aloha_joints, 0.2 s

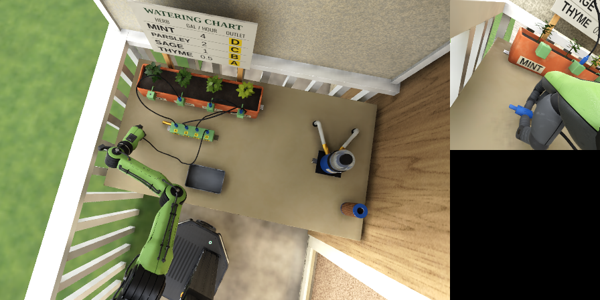R joints 14 45 85 -91 85, 466 -579 26, 10 -13 -99, -3 -99 13, 2, tips 18 34 106, 18 57 107, 6 45 62, -10 43 55. Torso joints 657. Base. Camera -30 -532 1234, 8 -14 -99, -89 -45 -1
[0.239, 0.787, 1.482, -1.596, 1.487, 0.02, 0.018, 0.034, 0.106, 0.018, 0.057, 0.107, 0.006, 0.045, 0.062, -0.010, 0.043, 0.055, 0.657, 0.000, 0.000, 0.000]

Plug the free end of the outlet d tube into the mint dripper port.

[0.209, 0.805, 1.539, -1.582, 1.350, 0.00, 0.018, 0.041, 0.103, 0.020, 0.051, 0.104, 0.006, 0.045, 0.062, -0.010, 0.043, 0.056, 0.657, 0.000, 0.000, 0.000]
